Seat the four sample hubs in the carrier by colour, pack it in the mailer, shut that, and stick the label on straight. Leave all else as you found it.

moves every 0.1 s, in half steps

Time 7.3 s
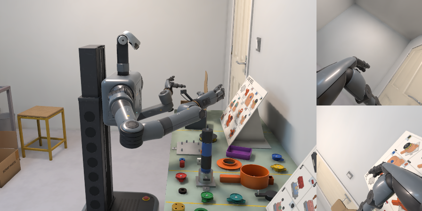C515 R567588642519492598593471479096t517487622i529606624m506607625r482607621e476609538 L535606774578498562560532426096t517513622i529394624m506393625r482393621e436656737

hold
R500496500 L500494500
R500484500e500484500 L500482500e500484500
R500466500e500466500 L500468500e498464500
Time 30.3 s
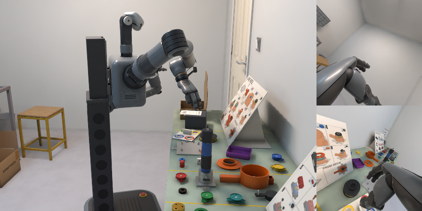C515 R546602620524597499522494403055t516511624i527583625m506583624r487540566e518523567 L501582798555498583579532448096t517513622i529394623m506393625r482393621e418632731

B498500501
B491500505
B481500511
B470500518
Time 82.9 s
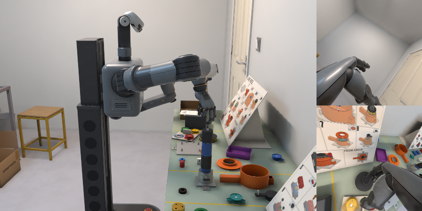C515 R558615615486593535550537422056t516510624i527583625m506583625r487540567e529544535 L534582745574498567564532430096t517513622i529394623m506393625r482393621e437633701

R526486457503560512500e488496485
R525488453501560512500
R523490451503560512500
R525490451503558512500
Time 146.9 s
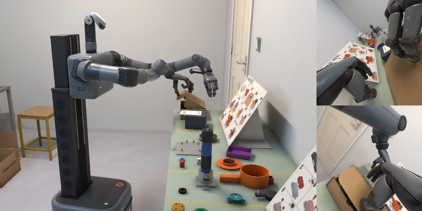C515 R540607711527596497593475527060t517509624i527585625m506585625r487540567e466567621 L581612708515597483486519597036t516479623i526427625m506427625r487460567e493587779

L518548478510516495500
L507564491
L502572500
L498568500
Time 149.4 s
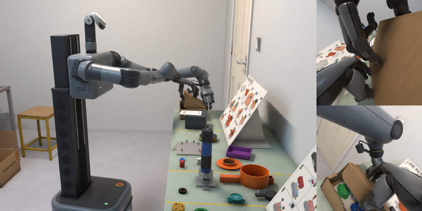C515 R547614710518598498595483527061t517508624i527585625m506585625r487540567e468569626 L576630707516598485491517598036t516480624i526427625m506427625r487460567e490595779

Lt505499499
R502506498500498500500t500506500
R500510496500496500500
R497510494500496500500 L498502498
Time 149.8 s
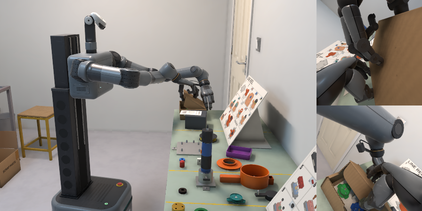C515 R547615710518598499594483529060t517509624i527586625m506585625r487540567e467570625 L576631707516598485491517598035t518479623i526427625m506427625r487460567e490595779

R495512494500496500500
R496514496t499505499i500499500 Lt502500501
R494514499500498498500t499504499i500498500
R492516499
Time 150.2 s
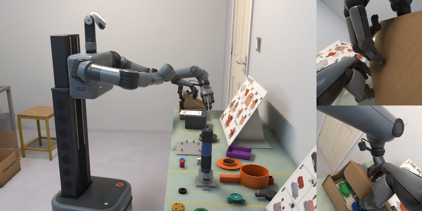C515 R546616710520598499594481530060t518510623i527588624m506585625r487540567e467571624 L575631707516598485491517598036t518480624i526427625m506427625r487460567e490595779

R490516499500500500500i500496500 Lt501500500
R490514501t498503500i500495500
R488512501i499494500
R488510501498498504500t499503500i499493500 Lt500499500
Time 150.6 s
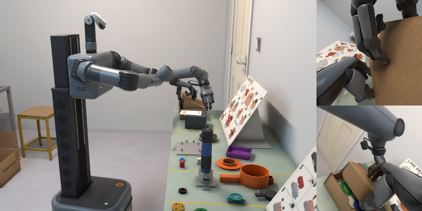C515 R544617710521598500594480529063t517509623i527589624m506587625r487540567e466572623 L575631707516598485491517598036t519480623i526427625m506427625r487460567e490595779

R486510501499498506500t499503500i499492500m500497499
R486508499499500506500i499491500 Lt499500500
R488508499499500510500 Lt498500500
R490508501499498514500i499490500m500497500
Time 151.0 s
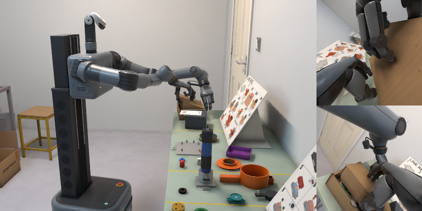C515 R542618710516599499594485529063t516507623i527588624m506586624r487540567e466572622 L575631707516598485491517598035t517479623i526427625m506427625r487460567e490595779

R490508501500498518500
R492512501501500524500t500505500m500497500
R494514501499500532500t500506500i499490500m500497500e510482519
R498516500500498536500e513482525
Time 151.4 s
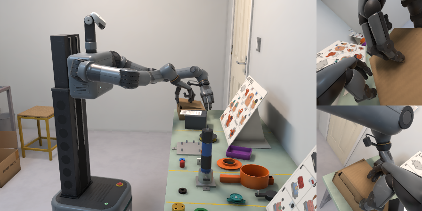C515 R540620710499600500596501529059t516508623i527583624m506584624r487540567e467570624 L575631707516597485491517598035t517479623i526427625m506427625r487460567e490595779

R502516500500498536500i499491500e513484529
R502516500501500528500t500502500
R500512502t501497500i500504500m500500501
R498514500i501507500
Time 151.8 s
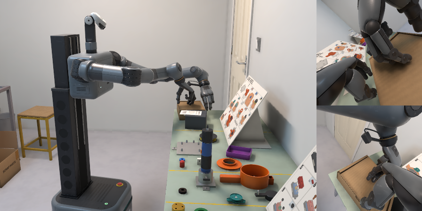C515 R540622710484599501594515530054t517511623i527579624m506583624r487540567e469568629 L575631707516598485491517598035t517479623i526427625m506427625r487460567e490595779

R496514500500500502500i501507500
Rt500498500m500502501
hold
Rm500502502
Rm500503502
R498506500i500501500 L502494502
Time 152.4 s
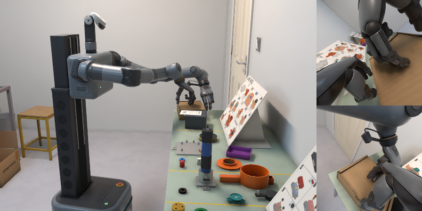C515 R540622710484599501594515530059t517508623i527584624m506583624r487540567e469568629 L575631707516597485491517598035t517479623i526427625m506427625r487460567e490595779

R498488500 L507482507
R495472494500502498500t500506500i499494500m500496501 L511470513
R492460481502508486500t500512500i499488500m500488500 L510464517
R485458457505516471500t500512500i499488500m500487499 L506454517
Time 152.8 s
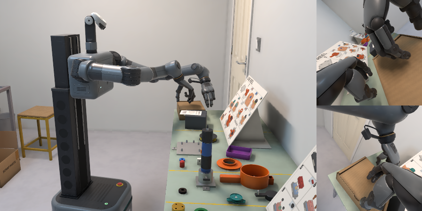C515 R539617708488599502596511527049t517514623i526579624m506580625r487540567e468567625 L577625709516597485491517598035t517479623i526427625m506427625r487460567e491593779

R476462430507522457500t500502500i500497500m500499499 L502444520
R469468413509526449500t500504500i500498500m500498499r500500499 L497444525500498498500t500495500i499505500m500505500e499478526
R466474407508526447500t500499500m500498500r500500499 L489452527500492496500t500490500i499511500m500511500
R464480407504528447500t500504500i500496500m500496500r500501500 L478460539497484492500t500498500i500502500m500501500
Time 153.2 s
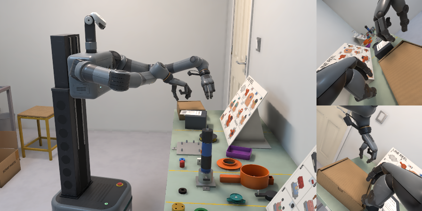C515 R535610691524597506597476509038t517520624i526573624m506574624r487540566e455570606 L577614714518597485489517598026t517475624i525432625m506432625r487460567e491589785

R464488405497530450500t500501500i500499500m500500501r500500501e431530439 L464466560495476488500t501494499i500503499m500503499r500500498
R466496405493530454500t500510498i500496499m500497499r500500499e437526452 L454468575489474489500t500498500i500505500m500505500r500501500
R470504411492530459500t500501500i500499500m500498500r500499500e446528466 L450472580481474494500t500497500i500505500m500505500r500500501
R476522430492526467500t500502500i500499500e462532480 L452478580470476501500t500498500i500504500m500504500r500500501
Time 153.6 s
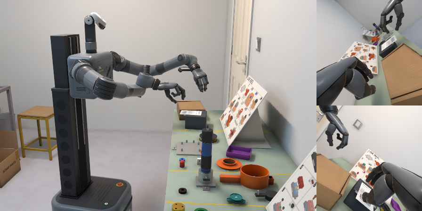C515 R529608671555583495583445491029t517525623i526570624m506571624r487540566e441576594 L568607729528594481472527592017t517471623i525437625m506437625r487460566e478593804

R488540463496516478500t501508499i500496500m500495499r500500498e484536498 L456488579458478506500t500499500
R497542488497508488500t500501500i500500501m500499500r500501500e499528506 L464494574455482509500t500495499i500504499m500503499r500500498
R500524500t500498500e503516506 L474498557461486510500t500498500i500501500m500501500r500500499
Rt499495501i500502500 L486498534475490507500t500497499i500502499m500502499
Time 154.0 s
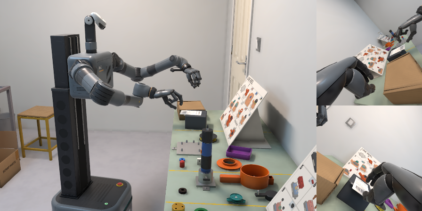C515 R527614666563577488575436486026t517526623i526569625m506569624r487541566e439582594 L560604743528587458458550576010t517467623i525440624m506440624r487460566e461600816

R500502498500502500500r500500501 L493500513488496503500t500501501i500498501m500499501r500500501
Lt500499500i500501500m500501500
R500500500500500500500 Lt500495499i500502499m500503499r500500499
Lt500500501i500499500m500499500r500500501
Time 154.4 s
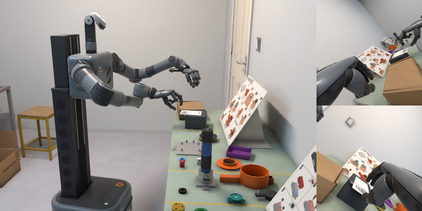C515 R527615666563577488575436486030t517524624i526570624m506570624r487541567e439582594 L559604745527585455456553572008t517466623i525441624m506441624r487460566e458602816

R502504500 Lt500502501r500500501
R506518499 Lr500500501
R510528499500502500500 Lt500501500
R514530497
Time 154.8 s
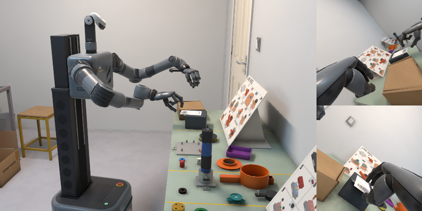C515 R529618666563577487575436485030t517524624i526570624m506570624r487541567e439584595 L559604745527585455456553573012t517467624i525439625m506439624r487460567e459602816

R516526496
R518518496
R522508496
R522502496e511490505
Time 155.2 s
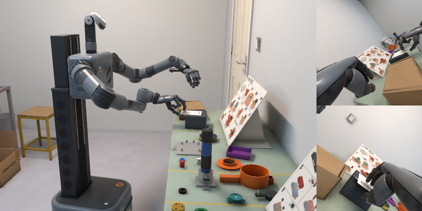C515 R533622665563577487575436485030t517523624i526570624m506570624r487541567e440586597 L559604745527585455456553573012t517467624i525439625m506439624r487460567e459602816

R518500496e506492501
hold
R502500500
hold
Rt500505500i500496500m500496500
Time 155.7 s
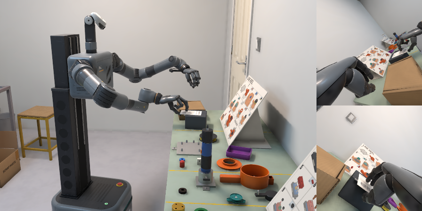C515 R535622665563577487575436485030t517524624i526570624m506570624r487541567e441585597 L559604745527585455456553573012t517467624i525439625m506439624r487460567e459602816

hold
Rt500505500i500496500m500495500
Rt500504500i500496500m500495500
Rt500504500i500496500m500495500
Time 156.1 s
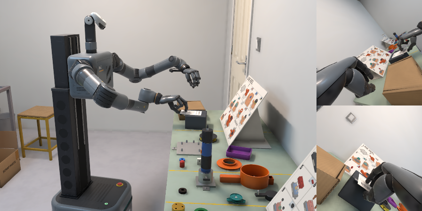C515 R535622665563577487575436485019t517529624i525565624m506564624r487541567e441585597 L559604745527585455456553573012t517467624i525439625m506439624r487460567e459602816

Rt500504500i500496500m500495500
Rt500504500i500496500m500495500
Rt500504500i500496500m500495500
Rt500504500i500495500m500495500
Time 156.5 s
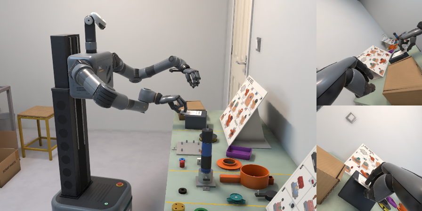C515 R535622665563577487575436485009t517534624i525560625m506559625r487541567e441585597 L559604745527585455456553573012t517467624i525439625m506439624r487460567e459602816

Rt500499500i500495500m500500499
Rt500499500i500495500m500500499
Rt500502500i500499500m500498499
Rt501508498i500499499m500496499r500500499
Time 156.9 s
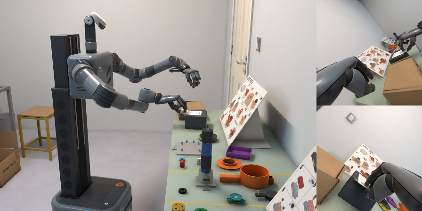C515 R535622665563577487575436485008t516533624i524556625m506558624r487541567e441585597 L559604745527585455456553573012t517467624i525439625m506439624r487460567e459602816

Rt501512497i500498499m500495499r500500497
Rt501512496i500495498m500493497
Rt501508498m500492497r500500497
Ri499493497m500491496r500500497
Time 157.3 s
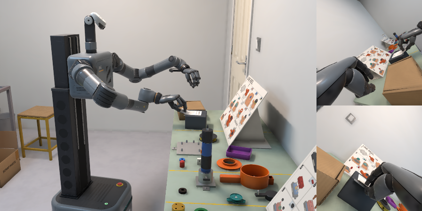C515 R535621665563576487575435485001t517540622i524557625m506558625r487541564e441585597 L559604745527585455456553573012t517467624i525439625m506439624r487460567e459602816

Rt501504499r500500497
Ri500494498r500500497
Rt501505498r500500497
hold
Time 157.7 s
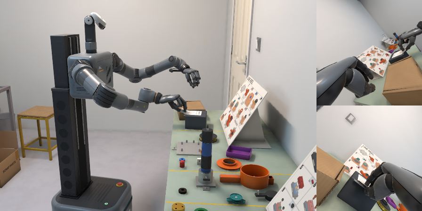C515 R535621665564576487575435485001t517539623i524556624m506557625r487541560e441585597 L559604745527585455456553573012t517467624i525439625m506439624r487460567e459602816

R500502498i500496498r500501497
R500496498
R502486498
R502480498r500501499
